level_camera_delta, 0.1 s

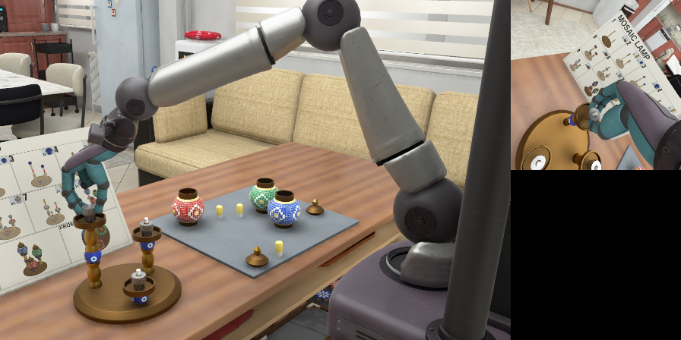R -304 378 900, 4 100 1, -97 3 23, 18, tips 12 29 124, 24 62 125, 6 61 125, -10 43 56, -22 42 51. Base. Camera 566, 1 31 95, 100 -2 0

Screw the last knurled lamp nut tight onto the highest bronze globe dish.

R500500502501565502485t504518495i499494498m500492497r500500500l500500500 B500500500
